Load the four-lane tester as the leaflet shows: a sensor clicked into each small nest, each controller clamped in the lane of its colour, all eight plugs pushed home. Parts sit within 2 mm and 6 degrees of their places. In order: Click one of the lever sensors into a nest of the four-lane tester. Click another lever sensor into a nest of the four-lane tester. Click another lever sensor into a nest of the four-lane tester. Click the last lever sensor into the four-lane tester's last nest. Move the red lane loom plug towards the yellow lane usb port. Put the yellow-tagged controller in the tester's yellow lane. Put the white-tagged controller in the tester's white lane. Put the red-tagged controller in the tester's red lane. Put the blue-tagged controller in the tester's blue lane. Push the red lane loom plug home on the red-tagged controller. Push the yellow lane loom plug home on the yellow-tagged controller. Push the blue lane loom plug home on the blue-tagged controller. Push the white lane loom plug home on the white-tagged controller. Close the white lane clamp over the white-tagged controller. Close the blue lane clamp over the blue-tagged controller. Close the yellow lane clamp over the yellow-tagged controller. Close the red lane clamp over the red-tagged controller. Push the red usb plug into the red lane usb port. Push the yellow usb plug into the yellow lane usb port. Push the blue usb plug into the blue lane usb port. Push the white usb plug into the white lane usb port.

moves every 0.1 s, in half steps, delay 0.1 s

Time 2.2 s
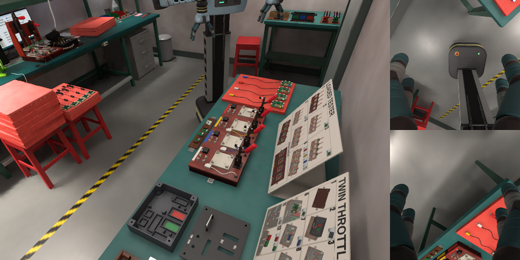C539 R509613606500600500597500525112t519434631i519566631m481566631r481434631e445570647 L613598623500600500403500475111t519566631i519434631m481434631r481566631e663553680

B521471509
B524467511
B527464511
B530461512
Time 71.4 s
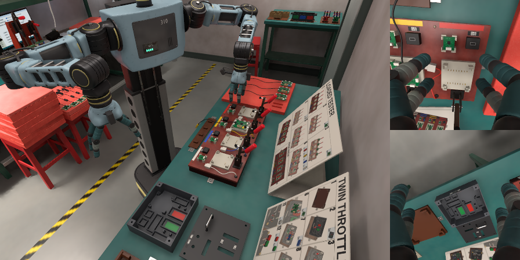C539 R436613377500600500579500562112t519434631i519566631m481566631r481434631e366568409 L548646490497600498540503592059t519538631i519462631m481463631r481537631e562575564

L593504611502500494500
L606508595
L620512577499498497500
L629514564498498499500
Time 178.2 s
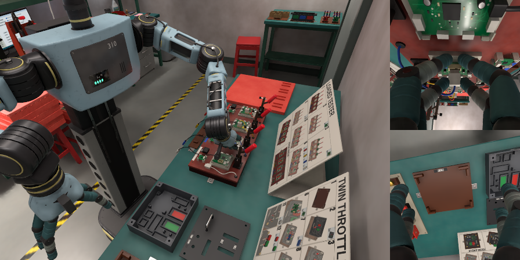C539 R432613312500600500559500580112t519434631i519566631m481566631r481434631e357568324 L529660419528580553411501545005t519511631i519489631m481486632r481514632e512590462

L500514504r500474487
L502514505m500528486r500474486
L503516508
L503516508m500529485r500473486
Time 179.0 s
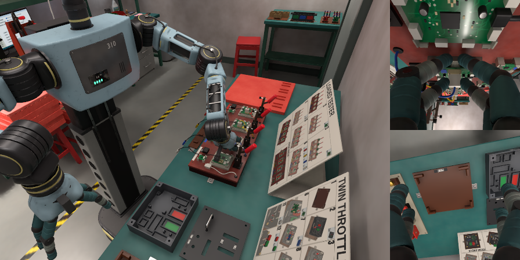C539 R432614312500600500559500580112t519434631i519566631m481566631r481434631e357568324 L529662419528580553411501545005t519511631i519489631m481486632r481514631e511591461

Lr500471485
Lm500532483
hold
Lm500533483r500470484
L502510505497500503500t500511500i500489500m500523486r500480488
L500504504494500504500m500521487r500482488
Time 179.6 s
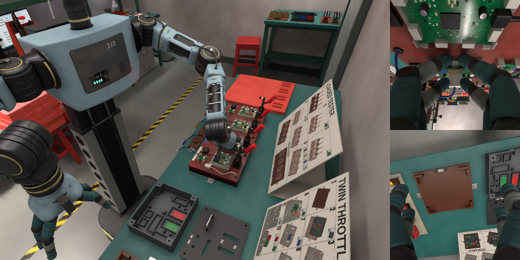C539 R432614312500600500559500580112t519434631i519566631m481566631r481434631e358568324 L529662419528580554411501545009t519513631i519488631m481486632r481514631e511591461

L500502504492500503500m500520487r500483489
L499500502492500503500m500518489r500484490
Lm500517490r500484491
Lm500515492r500485493
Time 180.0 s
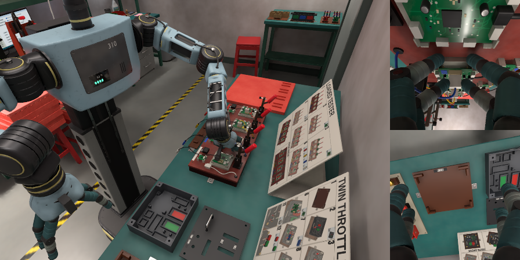C539 R433613312500600500559500580112t519434631i519566631m481566631r481434631e357568324 L529662419527582551411501545026t519522631i519479631m481486629r481515629e512591462

Lm500514493r500486494
Lm500513494r500488495
Lm500512495r500489496
Lm500511495r500490496
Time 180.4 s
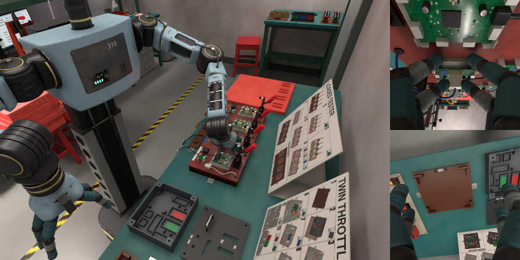C539 R433613312500600500559500580112t519434631i519566631m481566631r481434631e357568324 L529662419527582551411501545027t519522631i519478631m481486629r481515628e512591463

Lm500509496r500491497
Lm500508497r500492498
Lm500507498r500493499
Lm500506498r500494499
Lm500505499r500496499
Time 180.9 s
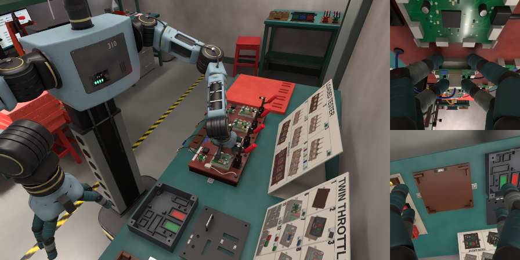C539 R432613312500600500559500580112t519434631i519566631m481566631r481434631e357568324 L529662419527582551411501545027t519522631i519478631m481485629r481515629e512591463

Lm500504499r500497499
Lm500502500r500498500
Lm500501500r500499500
Lm500501500r500500501
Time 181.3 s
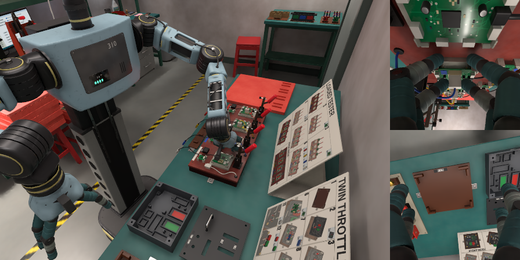C539 R432613312500600500559500580112t519434631i519566631m481566631r481434631e357568324 L529662419527582551411501545027t519522631i519478631m481484629r481516630e512591463

Lm500499500r500501500
Lm500498501r500502501
Lm500497501r500502500
Lm500496501r500503501
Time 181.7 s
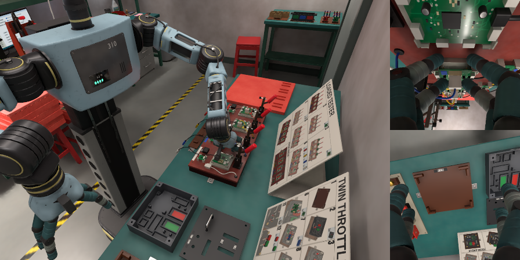C539 R432613312500600500559500580112t519434631i519566631m481566631r481434631e357568324 L529662418527582551411501545027t519522631i519478631m481483630r481517630e512591463

Lm500496501r500504501
hold
Lr500502500
hold
Lm500499500
L500500504
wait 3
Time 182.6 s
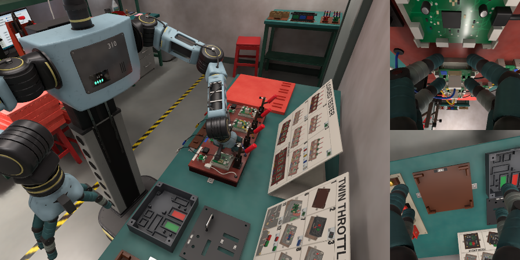C539 R432613312500600500559500580112t519434631i519566631m481566631r481434631e357568324 L529662419527582550411501545027t519522631i519478631m481479631r481521631e512591463

L495486496496500494500
L490474487492500488500
L479460483487506490500
L469456481484514498500
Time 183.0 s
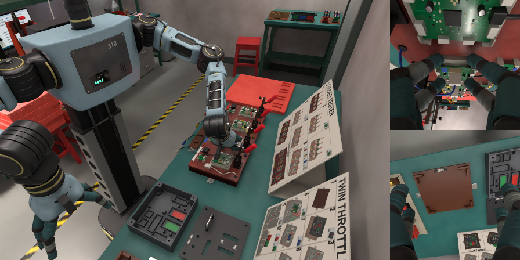C539 R433614312500600500559500580112t519434631i519566631m481566631r481434631e357568324 L528659417530583548411507545027t519522631i519478631m481479631r481521631e513589464

L461460484481522509500
L461468490482528518500
L461474495483530525500
L464478498485530526500
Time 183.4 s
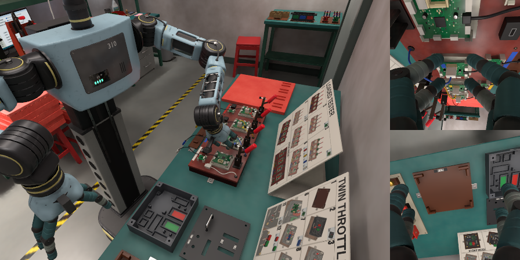C539 R432613312500600500559500580112t519434631i519566631m481566631r481434631e357568324 L522654414530589535418506557027t519522631i519478631m481479631r481521631e515587469

L470482500488524523500
L478486502491518518500
L485492500493512512500
L493496501
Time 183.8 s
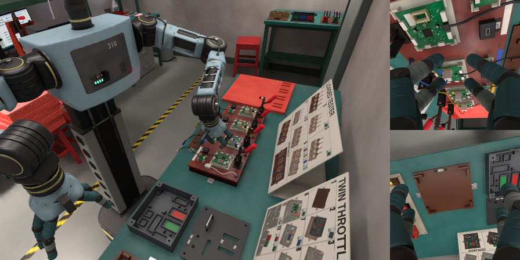C539 R432613312500600500559500580112t519434631i519566631m481566631r481434631e357568324 L518652414524593526424501565027t519522631i519478631m481479631r481521631e516586473

hold
hold
hold
L496500500501506503500t500494500i500505500m500505500r500495500
L491498496500516504500
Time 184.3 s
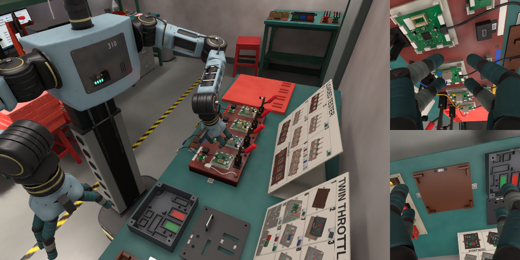C539 R433613312500600500559500580112t519434631i519566631m481566631r481434631e357568324 L517651414523594525426500567027t519522631i519478631m481479631r481521631e516586475

L485498489499528508500t500494500i500505500m500505500r500495500e502490494
L480498485498538510500t500495500i500505500m500505500r500495500
L476500484497544512500t500496499i500505499m500505499r500495499
L475500481497548514500t500490496i500515494m500515494r500485494
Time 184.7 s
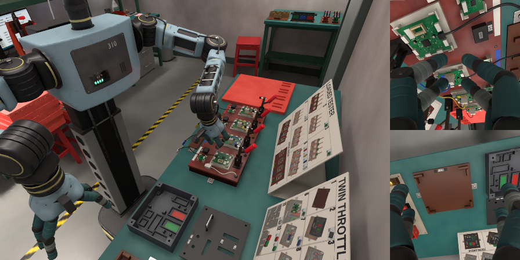C539 R432614312500600500559500580112t519434631i519566631m481566631r481434631e357568324 L515651412522595521437498577013t519514631i519485631m481485631r481515631e516585474

L475498481497548514500t500497499i500504499m500504499r500496499
L477498482497548514500t500502501i500499501m500498501r500502501
L477498482498548514500
L477498482498550516500i500496502m500496502
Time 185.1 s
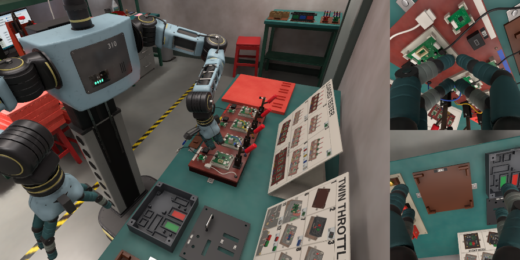C539 R432613312500600500559500580112t519434631i519566631m481566631r481434631e357568324 L511651408520597515457495590002t519510630i519491629m481491629r481509629e517584474

L479498483496550516500
L479498483496550516500
L481500483497548514500
L481500483497548514500
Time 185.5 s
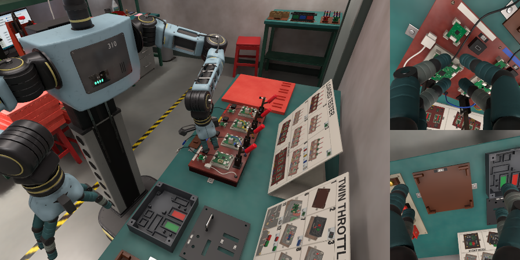C539 R433614312500600500559500580112t519434631i519566631m481566631r481434631e357568324 L508651405515598509483494598009t519513631i519487631m481487631r481513631e517584474

L482500482497548514500
L482498482497550514500
L483500482497550514500e500494494
L483502482497548514500
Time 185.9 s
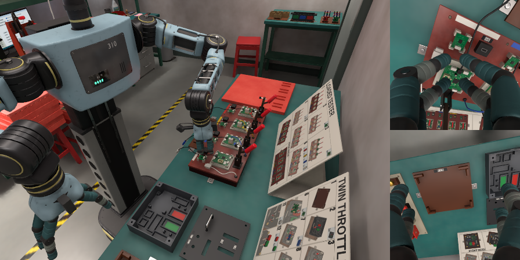C539 R433613312500600500559500580112t519434631i519566631m481566631r481434631e357568324 L504651401509600503514495599009t519513631i519487631m481487631r481513631e516584473

L483508482497548514500
L485514483497544514500
L489528489498534510500
L493538495500522506500
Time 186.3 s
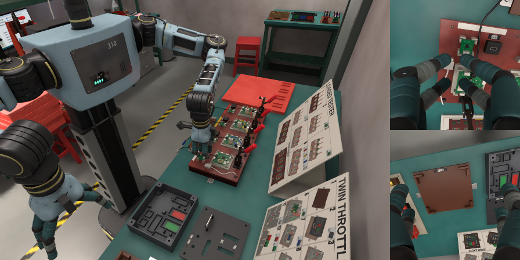C539 R432613312500600500559500580112t519434631i519566631m481566631r481434631e357568324 L502652398503600501536498593009t519513631i519487631m481487631r481513631e516584472

L496532498
L497520501
hold
hold
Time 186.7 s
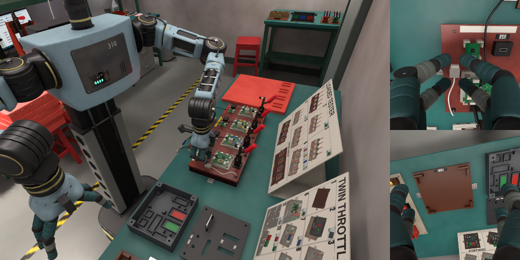C539 R433614312500600500559500580112t519434631i519566631m481566631r481434631e357568324 L501658397500600501545500589009t519513631i519487631m481487631r481513631e515587471

hold
hold
L500512504498502499500
L500522504
L500530504
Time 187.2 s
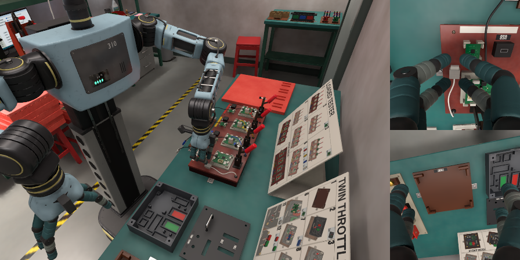C539 R432613312500600500559500580112t519434631i519566631m481566631r481434631e357568324 L501658397500600500545500589009t519513631i519487631m481487631r481513631e515587471

L499528502500502500500
L499520502
hold
hold
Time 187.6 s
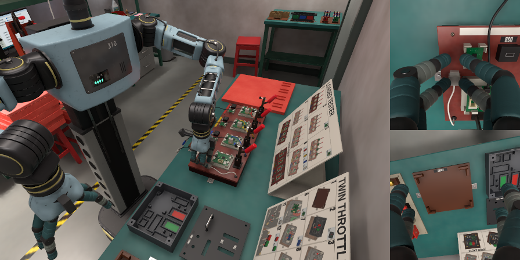C539 R433613312500600500559500580112t519434631i519566631m481566631r481434631e357568324 L501663398500600500547500589009t519513631i519487631m481487631r481513631e515589471

hold
hold
Lt500495500i500505500m500505500r500496500
hold
Lt500495500i500505500m500505500r500496500
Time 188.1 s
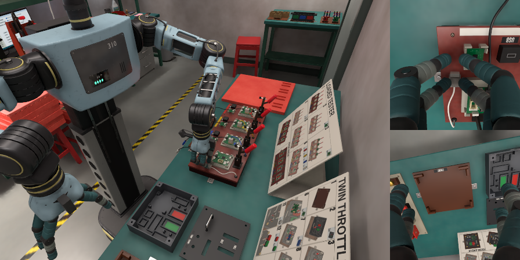C539 R432614312500600500559500580112t519434631i519566631m481566631r481434631e357568324 L501663398500600500547500588005t519511631i519489631m481488631r481512631e515589470

Lt500495500i500505500m500506500r500496500
Lt500496500i500504500m500506500r500495500
Lt500499500i500501500m500502500r500499500
L500502504t500490494i500516491m500516491r500484492
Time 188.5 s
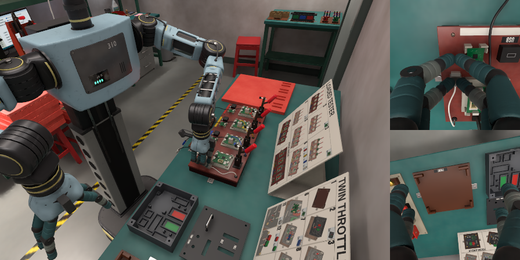C539 R432613312500600500559500580112t519434631i519566631m481566631r481434631e357568324 L501663397500600500547500588000t519506632i519493632m481493632r481509632e515589470

Lt500480487i500530479m500530479r500470480
Lt500478486i500533475m500534475r500466476
Lt500485491i500524484m500527483r500473483
Lt500492495i500515491m500518490r500482490
L500494500499494502500t500499499i500505497m500509496r500491496
L501486498500486504500t500502500i500501499m500505498r500496498
L502482494499474508500i500500499
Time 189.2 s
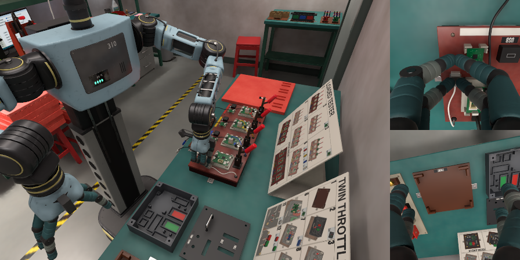C539 R433614312500600500559500580112t519434631i519566631m481566631r481434631e357568324 L501662397499600500544500590000t519507630i519494630m481493631r481509631e515589471

L504484491500464511500i500501499
L505490489500456511500r500495498
L505492487499452513500t500490495i500516491m500519489r500481490e499502493
L505494487499450513500t500480488i500529479m500532477r500467478
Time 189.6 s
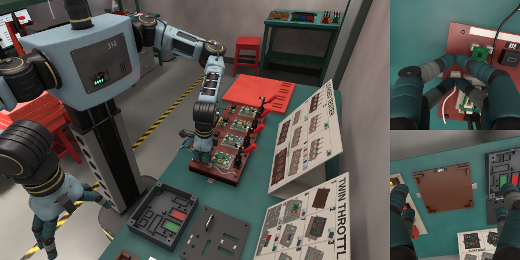C539 R432613312500600500559500580112t519434631i519566631m481566631r481434631e357568324 L502660395494600499524502597000t519507629i519494629m481493631r481509631e514589470

L506496485499450513500t500478486i500532475m500536472r500464473
L506496485499450513500t500485491i500523484m500529480r500470481
L506496485499448513500t500492495i500514491m500521488r500478488
L505496487499448513500t500499499i500505497m500512494r500488494
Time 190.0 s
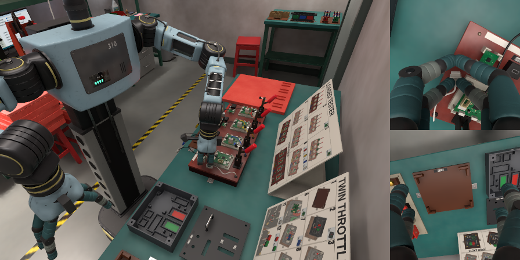C539 R432613312500600500559500580112t519434631i519566631m481566631r481434631e357568324 L503660393487599497496503600000t519505628i519495629m481493631r481509631e514590470

L507496488499448513500t500504501i500497501m500504498r500495498
L509498489499450513500
L509498489497450512500
L508500490496448509500t500496499i500506497m500511495r500489495
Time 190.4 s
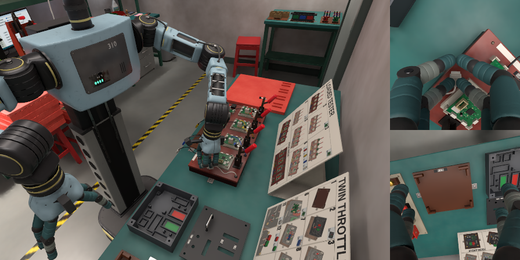C539 R432613312500600500559500580112t519434631i519566631m481566631r481434631e357568324 L504659390481598492468502595000t519509629i519493629m481492631r481509631e513592470

L507498492496448509500t500484492i500522486m500526484r500474484
L507498494495448507500t500476485i500534473m500537470r500462471e501502513
L507498494495448507500t500479486i500530477m500536472r500464473e503500514
L507500494495448507500t500486492i500522485m500529480r500471481
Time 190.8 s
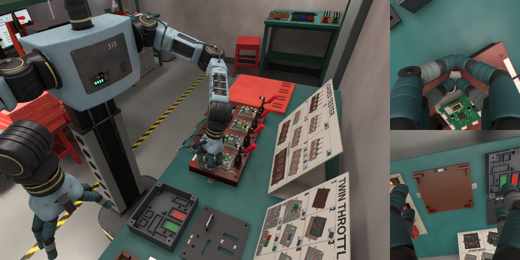C539 R433613312500600500559500580112t519434631i519566631m481566631r481434631e357568324 L505659388481597484442502582000t519505628i519496628m481493631r481509631e514592472

L508500497495448507500t500493496i500513492m500521488r500479488
L507500499496448505500t500499500i500504498m500512494r500488494
L507500499494448504500t500504502i500496502m500505498r500495498
L507500499495448502500
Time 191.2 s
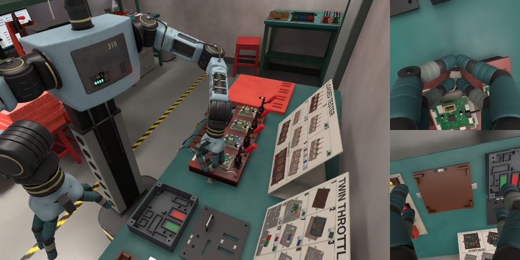C539 R432614312500600500559500580112t519434631i519566631m481566631r481434631e357568324 L506659387483596478424501565000t519507629i519495628m481493631r481509631e514593475

L505500498494448504500i500497501
L506500500494448504500t500496498i500506497m500511495r500489495
L506502500494448504500t500484491i500522486m500526483r500474484
L506502502492450503500t500475484i500534474m500537470r500462471
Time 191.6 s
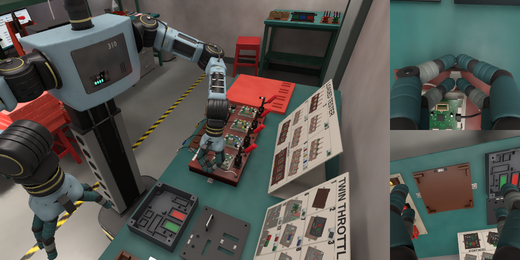C539 R432613312500600500559500580112t519434631i519566631m481566631r481434631e357568324 L508659386488595471408501540000t519508629i519494628m481493631r481509631e514594478

L506504502492452503500t500479487i500529478m500536472r500464473
L506506502490462503500t500486492i500521486m500529480r500471481
L503510503488474502500t500492496i500512493m500521488r500479488
L500510504490486503500t500499500i500503498m500512494r500488494
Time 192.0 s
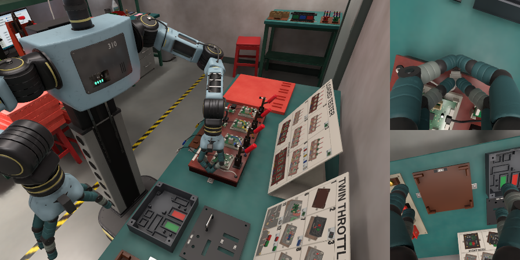C539 R433613312500600500559500580112t519434631i519566631m481566631r481434631e357568324 L509660386494593465401500516000t519506628i519496627m481493631r481509631e513596481

Lt500504502i500495502m500504498r500495498
L500506504
hold
Lt500491495i500514493m500519490r500481490
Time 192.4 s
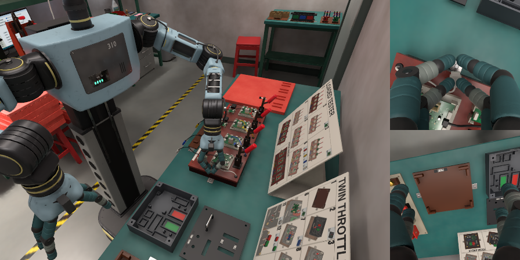C539 R432614312500600500559500580112t519434631i519566631m481566631r481434631e357568324 L509661386495592461401500512001t519510629i519492629m481492631r481509631e513597483

Lt500480488i500529480m500532478r500468478
Lt500478486i500532474m500538470r500462470
L500502504t500485491i500522483m500530479r500469479
L499500502t500503499i500500497m500509493r500490493
L499500502500500500500t500517504i500481504m500491500r500508500
